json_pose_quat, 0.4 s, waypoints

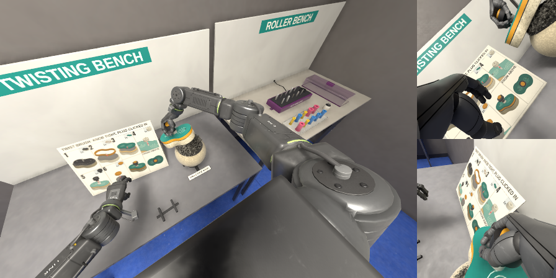R 585 -106 269, -50 18 -84, 73 61 -30, 2, tips 14 38 101, 17 51 102, 4 55 103, -9 60 100, -23 65 92. L 468 150 192, 43 -7 -90, -84 32 -43, 41, tips 12 -12 104, 20 -66 106, 5 -67 105, -8 -34 55, -18 -33 50. Base. Head -31 52. Camera 117 -39 790, 53 -32 -79, -52 -85 0
{"right": {"position": [0.585, -0.106, 0.269], "rotation": [0.277, -0.438, -0.855, 0.036], "gripper": 0.002, "thumb": [0.014, 0.038, 0.101], "index": [0.017, 0.051, 0.102], "middle": [0.004, 0.055, 0.103], "ring": [-0.009, 0.060, 0.100], "little": [-0.023, 0.065, 0.092]}, "left": {"position": [0.468, 0.150, 0.192], "rotation": [0.162, -0.561, 0.797, -0.155], "gripper": 0.041, "thumb": [0.012, -0.012, 0.104], "index": [0.020, -0.066, 0.106], "middle": [0.005, -0.067, 0.105], "ring": [-0.008, -0.034, 0.055], "little": [-0.018, -0.033, 0.050]}, "base": [0.000, 0.000, 0.000], "head": [-0.546, 0.907]}

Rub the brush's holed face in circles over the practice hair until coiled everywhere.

{"right": {"position": [0.598, -0.136, 0.268], "rotation": [0.276, -0.428, -0.860, 0.031], "gripper": 0.000, "thumb": [0.012, 0.060, 0.089], "index": [0.017, 0.051, 0.103], "middle": [0.004, 0.049, 0.101], "ring": [-0.008, 0.056, 0.099]}, "left": {"position": [0.469, 0.151, 0.191], "gripper": 0.042, "little": [-0.017, -0.033, 0.049]}, "head": [-0.545, 0.907]}
